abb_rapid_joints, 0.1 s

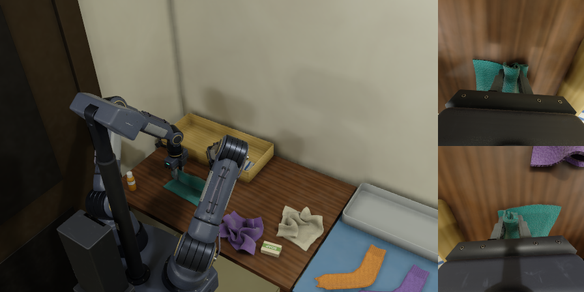R joints -21 53 8 90 -32 50 -41, 476 2 25, 1 0 -100, -100 0 -1, 27. L joints 6 39 6 100 -35 46 -67, 479 228 24, 0 1 -100, 100 0 0, 29. Torso joints 493. Base. Camera -607 -828 1376, 62 47 -63, 57 -82 -5
T_ROB_R: MoveAbsJ [-20.6,53.4,7.6,89.9,-32.3,50.4,-40.6], vmax, fine, tool0;
T_ROB_R: g_MoveTo 26.9;
T_ROB_L: MoveAbsJ [6.4,38.6,5.9,100.2,-34.6,46.1,-66.6], vmax, fine, tool0;
T_ROB_L: g_MoveTo 28.9;
Set_torso [493.4];
Set_base [0.0,0.0,0.0];

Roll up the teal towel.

T_ROB_R: MoveAbsJ [-20.6,53.4,7.6,89.8,-32.2,50.6,-40.6], vmax, fine, tool0;
T_ROB_R: g_MoveTo 16.8;
T_ROB_L: MoveAbsJ [6.3,38.4,6.0,100.1,-34.5,46.4,-66.6], vmax, fine, tool0;
T_ROB_L: g_MoveTo 18.9;
